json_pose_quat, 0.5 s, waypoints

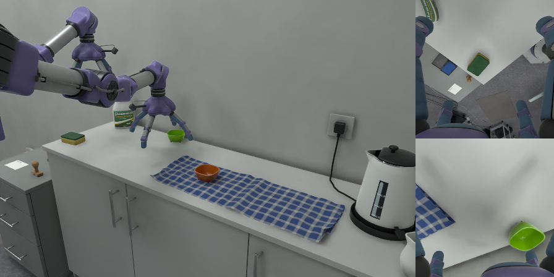R 778 -132 78, 1 0 -100, 99 10 1, 195, tips 0 -138 159, 137 0 162, 0 137 162, -138 0 162. L 753 194 274, 0 0 -100, -16 -99 0, 195, tips 0 110 179, 110 0 179, 0 -110 179, -110 0 179. Camera -331 -893 600, 84 41 -37, 44 -90 0
{"right": {"position": [0.778, -0.132, 0.078], "rotation": [0.003, 0.670, 0.743, 0.006], "gripper": 0.195, "thumb": [0.000, -0.138, 0.159], "index": [0.137, 0.000, 0.162], "middle": [0.000, 0.137, 0.162], "ring": [-0.138, 0.000, 0.162]}, "left": {"position": [0.753, 0.194, 0.274], "rotation": [0.002, -0.997, 0.080, 0.001], "gripper": 0.195, "thumb": [0.000, 0.110, 0.179], "index": [0.110, 0.000, 0.179], "middle": [0.000, -0.110, 0.179], "ring": [-0.110, 0.000, 0.179]}}

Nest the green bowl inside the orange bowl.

{"right": {"position": [0.777, -0.133, 0.059], "thumb": [0.000, -0.137, 0.158], "index": [0.138, 0.000, 0.161], "middle": [0.000, 0.138, 0.162], "ring": [-0.138, 0.000, 0.161]}}
